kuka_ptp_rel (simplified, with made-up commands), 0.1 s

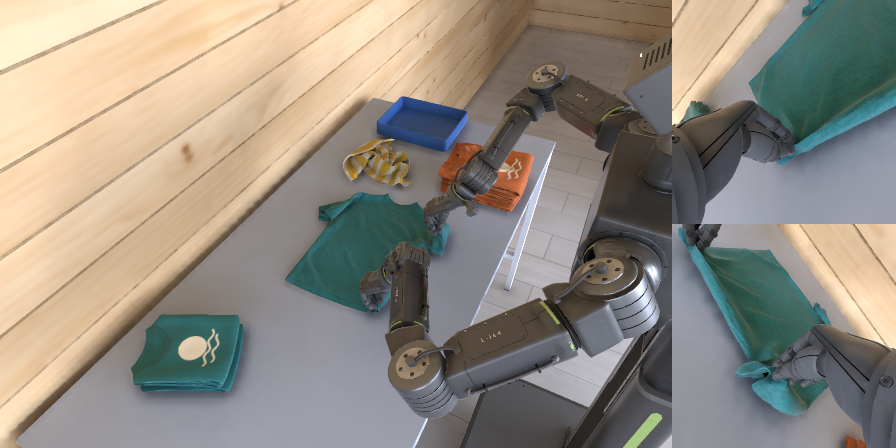R joints 91 48 -121 123 37 -55 82, 450 -138 70, -9 -2 -100, 96 26 -9, 0, tips 12 35 106, 19 43 106, 5 44 105, -11 38 102, -23 40 92. L joints 56 41 -82 108 33 -74 72, 496 118 37, -12 0 -99, -99 1 12, 0, tips 12 -35 105, 19 -45 106, 3 -43 106, -10 -38 102, -23 -40 92. Torso joints 741. Base. Camera 180 785 981, 39 -62 -68, -87 -50 -5

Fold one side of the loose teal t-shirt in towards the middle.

R: PTP_REL {A1 0.80, A2 -0.67, A3 0.30, A4 -1.60, A5 2.76, A6 0.34, A7 -1.07}
L: PTP_REL {A1 1.00, A2 -0.21, A3 -0.51, A4 -0.87, A5 1.62, A6 0.22, A7 -0.48}
